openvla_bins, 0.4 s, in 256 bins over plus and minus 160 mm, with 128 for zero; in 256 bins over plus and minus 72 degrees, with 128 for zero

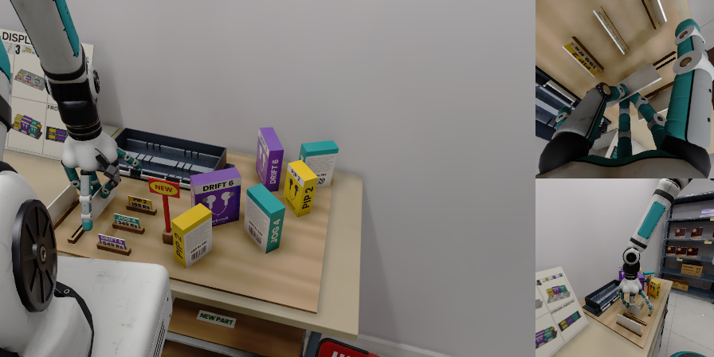R -357 28 817, -9 77 63, -97 -20 11, 2, tips 0 -7 146, 96 -31 142, 6 8 148, -7 8 148, -102 -33 139. Base. Camera 637, 9 -77 -63

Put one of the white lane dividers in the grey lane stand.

140 78 143 128 128 128 0 128 128 128 126 128 129 128 128 128 128 128 128 129 128 128 128 128 128
